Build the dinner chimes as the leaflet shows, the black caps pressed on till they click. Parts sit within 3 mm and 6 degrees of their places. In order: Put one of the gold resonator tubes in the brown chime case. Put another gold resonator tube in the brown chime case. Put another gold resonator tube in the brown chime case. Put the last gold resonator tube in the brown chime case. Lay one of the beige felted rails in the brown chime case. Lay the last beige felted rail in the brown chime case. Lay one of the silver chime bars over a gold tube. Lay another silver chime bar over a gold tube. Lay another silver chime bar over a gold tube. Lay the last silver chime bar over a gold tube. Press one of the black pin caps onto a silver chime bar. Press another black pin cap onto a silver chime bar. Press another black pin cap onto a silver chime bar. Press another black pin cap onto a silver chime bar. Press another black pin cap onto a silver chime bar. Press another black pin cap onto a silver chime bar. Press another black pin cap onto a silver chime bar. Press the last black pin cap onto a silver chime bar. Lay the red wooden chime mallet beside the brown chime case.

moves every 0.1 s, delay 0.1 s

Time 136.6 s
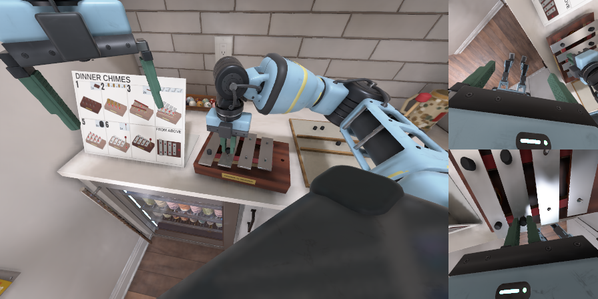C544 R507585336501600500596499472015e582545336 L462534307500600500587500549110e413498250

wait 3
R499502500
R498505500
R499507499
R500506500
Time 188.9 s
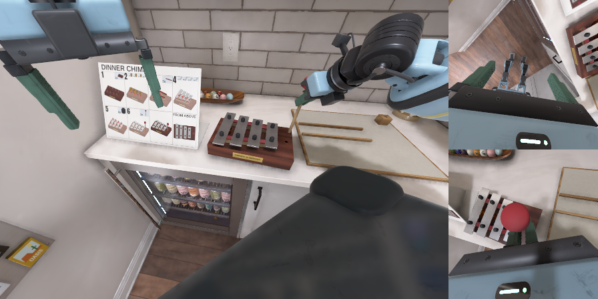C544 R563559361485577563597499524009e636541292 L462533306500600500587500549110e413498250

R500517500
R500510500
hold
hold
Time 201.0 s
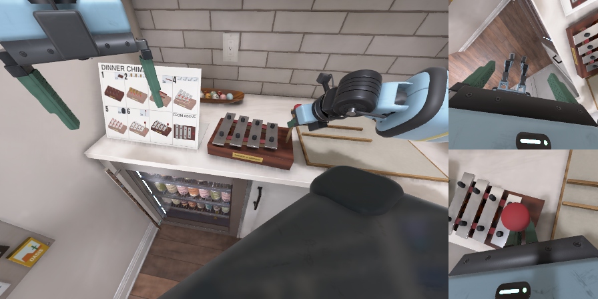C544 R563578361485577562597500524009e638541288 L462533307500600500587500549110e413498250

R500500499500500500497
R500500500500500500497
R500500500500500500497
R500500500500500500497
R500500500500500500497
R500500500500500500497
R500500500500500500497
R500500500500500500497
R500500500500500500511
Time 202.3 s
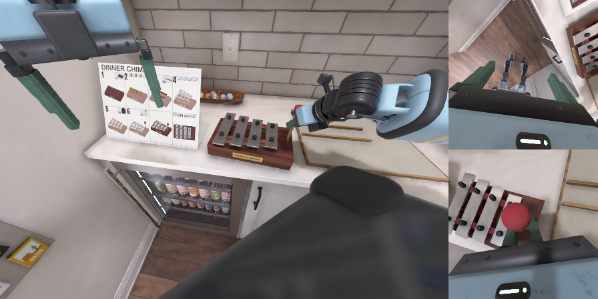C544 R564578361485577562597500524020e638541287 L462533307500600500587500549110e413498250

hold
R502494492500500500524
R504488484
R505484481
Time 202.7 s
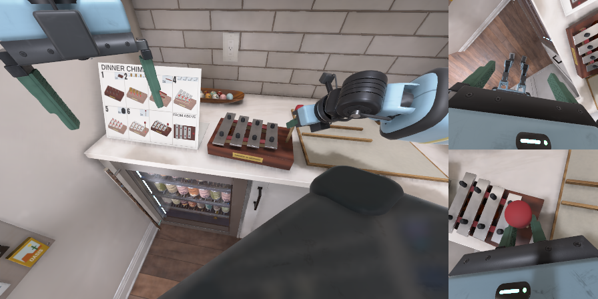C544 R564575357485577563597500524043e639540284 L462533307500600500587500549110e413498249

R505482481
R504476483
R504469484e503503494
R505462482500500499500e500504500
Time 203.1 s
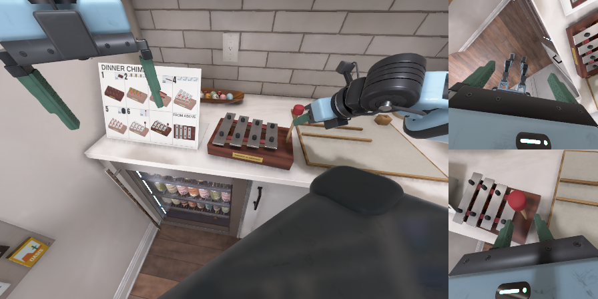C544 R566564349485577563597500524044e641540280 L462533307500600500587500549110e413498250

R506458481e498503505
R504464485
R502475490
R501488495
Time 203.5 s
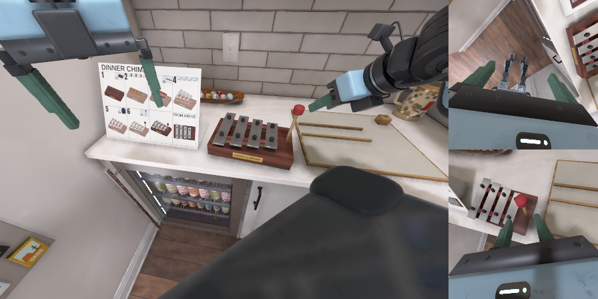C544 R568549342485577563597499524044e640541282 L462533307500600500587500549110e413498250

hold
hold
hold
hold
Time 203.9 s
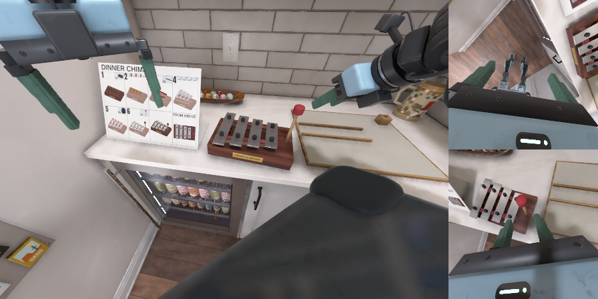C544 R568548342485577562597499524044e640541283 L462533307500600500587500549110e413498250

hold
hold
hold
hold
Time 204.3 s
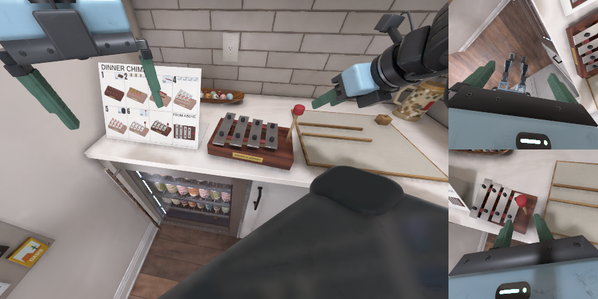C544 R568548342485577562597499524044e640541283 L462533307500600500587500549110e413498250

hold
hold
hold
hold
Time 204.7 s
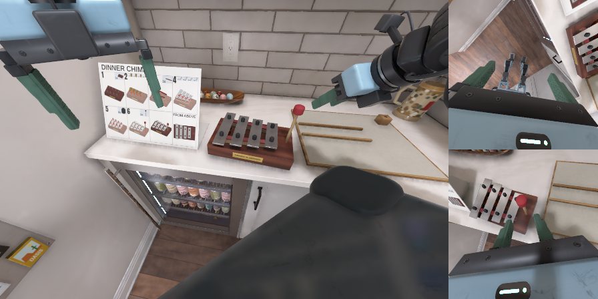C544 R568548342485577562597499524044e640541283 L462533307500600500587500549110e413498250

done
